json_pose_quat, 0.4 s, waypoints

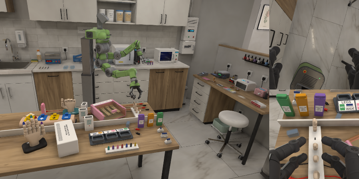R 436 -661 158, 16 -68 -72, -97 -23 0, 29, tips 19 -22 147, 18 22 147, -18 23 146, -18 -22 147. L 542 283 261, 27 2 -96, 45 -89 10, 126, tips 18 74 147, 18 -74 147, -18 -74 147, -18 74 147. Base. Camera 320 -2137 836, 6 92 -38, 100 -4 5
{"right": {"position": [0.436, -0.661, 0.158], "rotation": [0.233, 0.729, -0.573, 0.293], "gripper": 0.029, "thumb": [0.019, -0.022, 0.147], "index": [0.018, 0.022, 0.147], "middle": [-0.018, 0.023, 0.146], "ring": [-0.018, -0.022, 0.147]}, "left": {"position": [0.542, 0.283, 0.261], "rotation": [0.021, 0.963, 0.235, 0.133], "gripper": 0.126, "thumb": [0.018, 0.074, 0.147], "index": [0.018, -0.074, 0.147], "middle": [-0.018, -0.074, 0.147], "ring": [-0.018, 0.074, 0.147]}, "base": [0.000, 0.000, 0.000]}

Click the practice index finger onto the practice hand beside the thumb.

{"right": {"position": [0.432, -0.666, 0.069], "rotation": [0.233, 0.729, -0.573, 0.294], "thumb": [0.019, -0.023, 0.147], "middle": [-0.018, 0.023, 0.147]}}
